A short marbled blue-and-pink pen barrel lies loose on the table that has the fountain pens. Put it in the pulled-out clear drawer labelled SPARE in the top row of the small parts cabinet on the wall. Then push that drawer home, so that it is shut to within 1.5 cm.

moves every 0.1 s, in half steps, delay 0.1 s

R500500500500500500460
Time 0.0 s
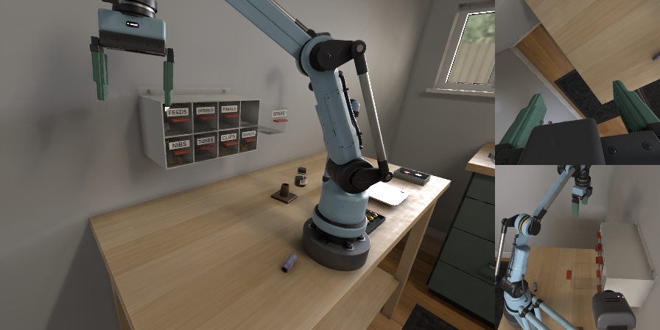C521 R448516358495599491596507529094

R507508498500504506460
R520524496498508514460
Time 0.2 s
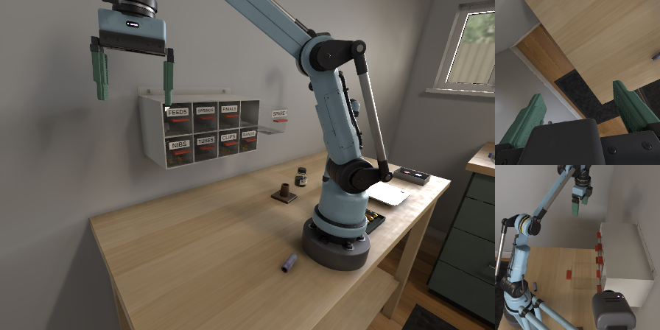C521 R448517358495599491596508528094

R532536493496514520500
R542544491494518526464
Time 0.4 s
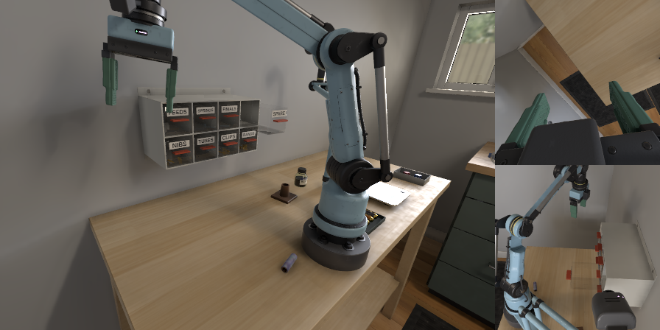C521 R450520357488599491596514524077

R546550489494520529500
R554560489491522529500
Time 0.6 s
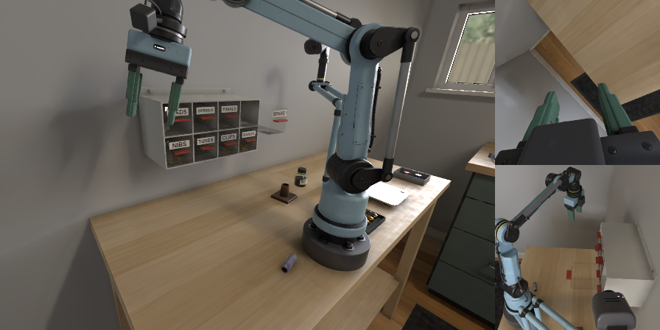C521 R455525356477597489595525517049

R564568489489524528500
R570574492488526524500
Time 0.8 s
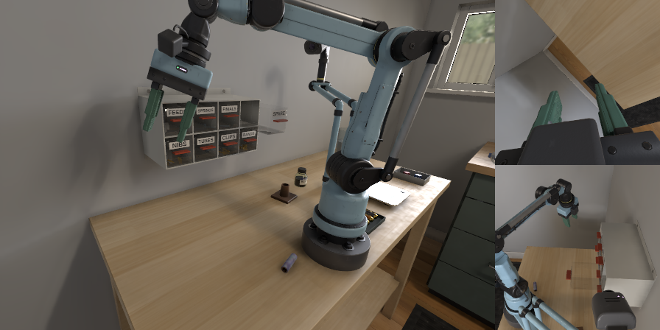C521 R461532355465593489593536508048

R575576493487526515500
R577576492488524508500
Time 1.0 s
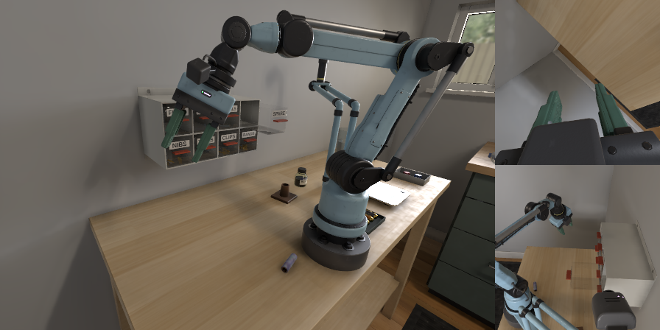C521 R469540354456589488590544497048

R579576494489524501500
R580578495492526494500
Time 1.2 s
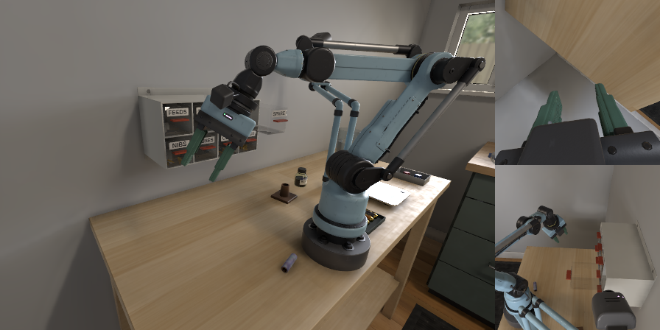C521 R477548353453587488588546487048

R582580496495526485500
R586578497497524479500
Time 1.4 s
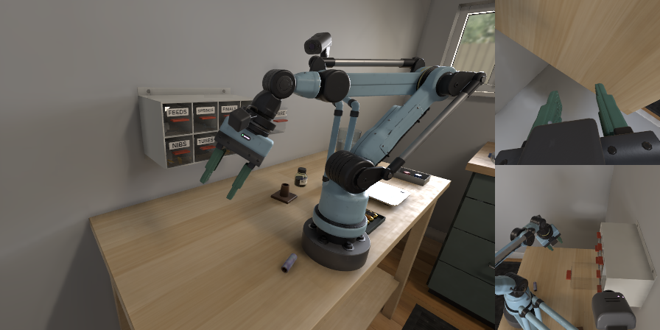C521 R486557352455589491588542477048

R589578500501526472500
R591576501503526466500
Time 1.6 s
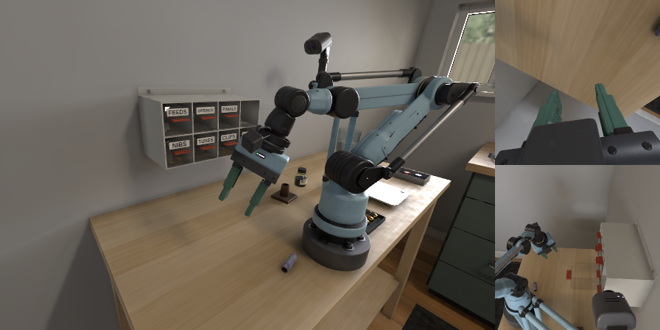C521 R496566352461592493588535468048

R592574503507528461500
R588572504512528458500
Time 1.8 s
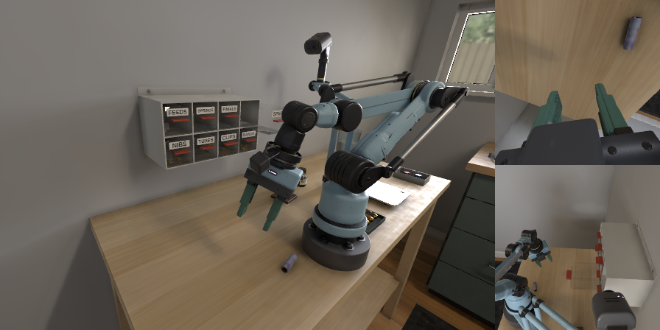C521 R506574352473596498588524460048

R577566505514526456500
R561556505514522459500
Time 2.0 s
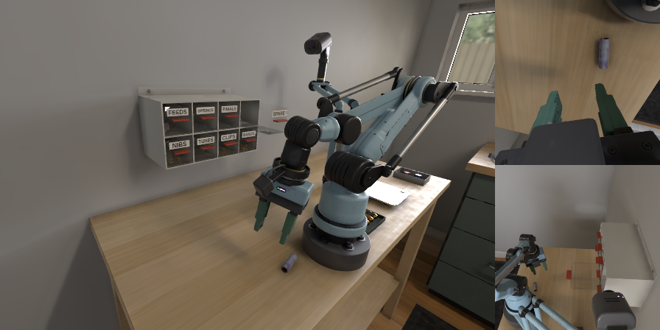C521 R512580353484599503587516453048

R539542504513516469500
R519526503510510479500
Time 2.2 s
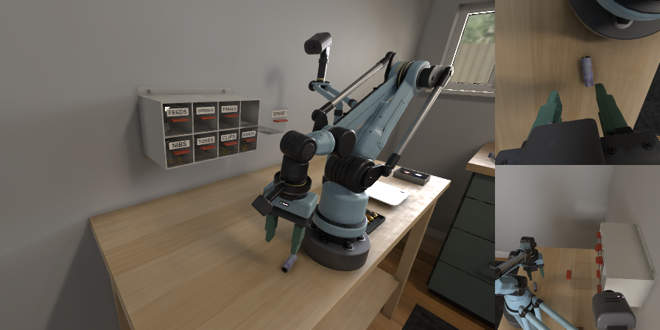C521 R519587353499600509584505446048

R507510501
hold
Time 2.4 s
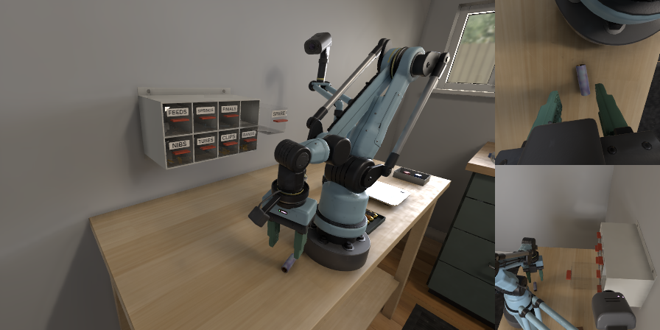C521 R522590354508599513582501443048

hold
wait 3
R498500499
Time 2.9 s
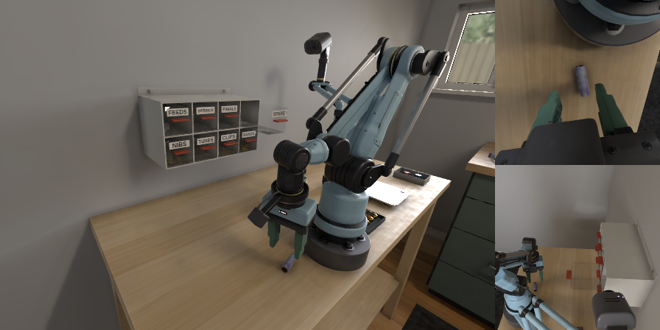C521 R522590354509599513582500443048

hold
R498500499
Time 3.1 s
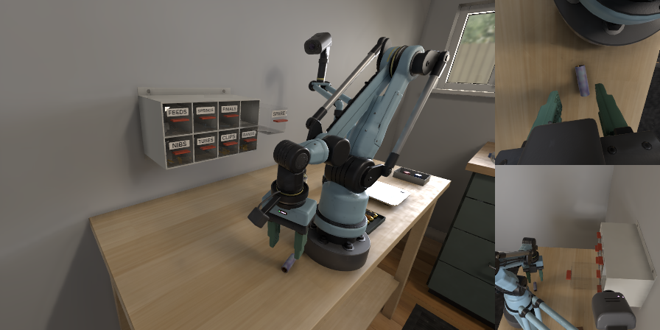C521 R522590353509599513582500443048

hold
hold
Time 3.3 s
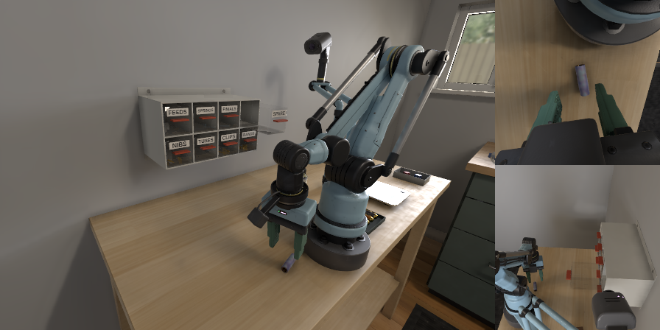C521 R522590353509599513582500443048

R509512502501500498500
R517526504505500497500
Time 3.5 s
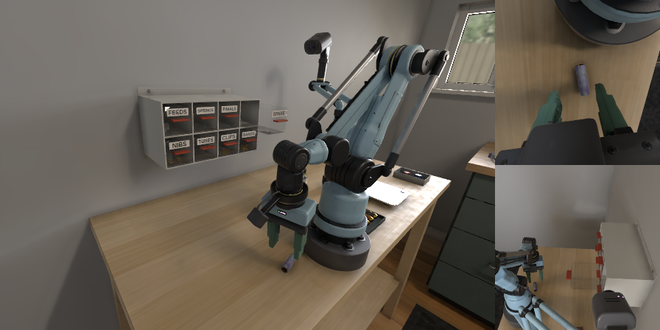C521 R522590353509599513582500443048

R516534503
R509534502501500498500
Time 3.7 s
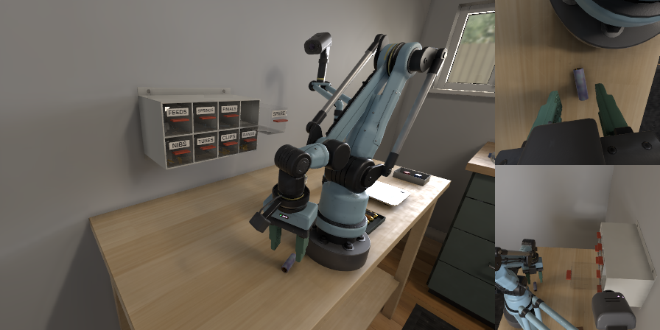C521 R524593354510598515582500443048

R504530501501500498500
R503522500
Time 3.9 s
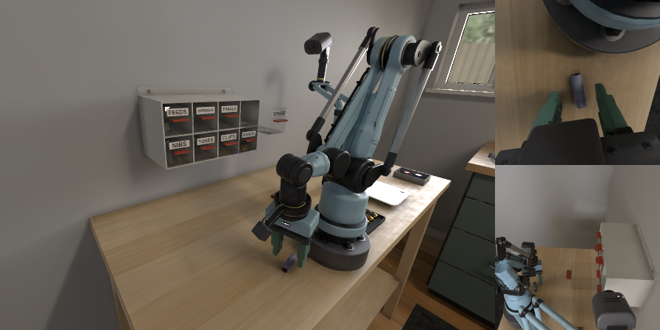C521 R525597354510598515582500443048

R500514500
R500510500
